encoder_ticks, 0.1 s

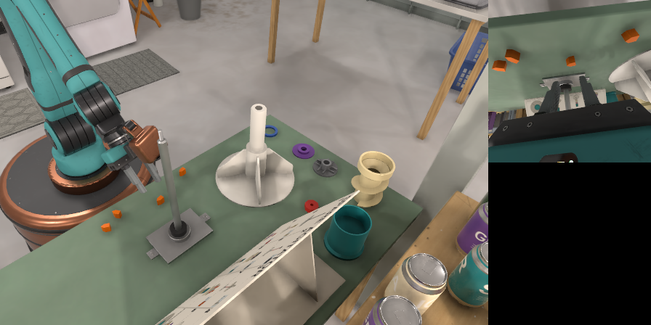R joints 14 -13 137 17 19 -23, 575 -104 75, 60 -5 -80, 8 100 0, 37. Base. Camera 1092 -475 724, -39 61 -69, 84 55 2
2204,1903,3612,2236,2265,1787,37,0,0,2048

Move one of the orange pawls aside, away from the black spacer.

2206,1887,3620,2255,2302,1749,36,0,0,2048
